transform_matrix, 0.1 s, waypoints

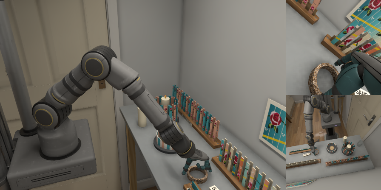R 524 -211 24, 0 1 -100, 98 -20 0, 61, tips 13 -11 103, 13 89 104, 5 37 63. Base. Camera 155 -752 634, 27 86 -43, 95 -31 -2
matrix: 0.204 0.979 0.002 0.524 0.979 -0.204 0.005 -0.211 0.006 0.001 -1.000 0.024; gripper: 0.061; thumb: 0.013 -0.011 0.103; index: 0.013 0.089 0.104; middle: 0.005 0.037 0.063
base: 0.000 0.000 0.000

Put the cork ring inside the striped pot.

matrix: 0.204 0.979 0.003 0.524 0.979 -0.204 0.005 -0.211 0.005 0.002 -1.000 0.021; gripper: 0.051; thumb: 0.013 -0.004 0.105; index: 0.013 0.083 0.105
base: 0.001 -0.001 0.001
